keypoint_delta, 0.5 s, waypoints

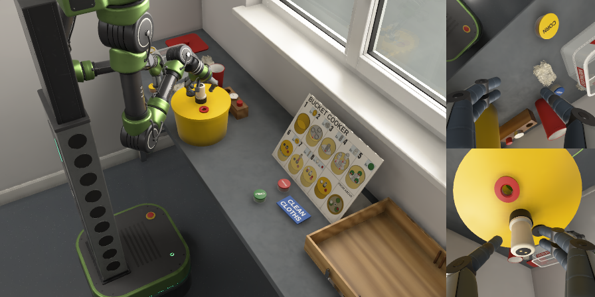R -96 1126 1570, -2 92 40, -100 -3 3, 59, tips 0 -39 145, 12 38 146, -12 38 146. L -267 1234 1771, 27 94 22, 22 -28 93, 65, tips 0 41 145, 12 -40 147, -12 -40 147. Base. Camera 2152, 0 68 73, 100 1 0

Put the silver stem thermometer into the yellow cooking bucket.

R516438514503499498513509486t500500500i500501500m500500500 L500500500501499505499501497t500500500i500500500m500500500 B500500500
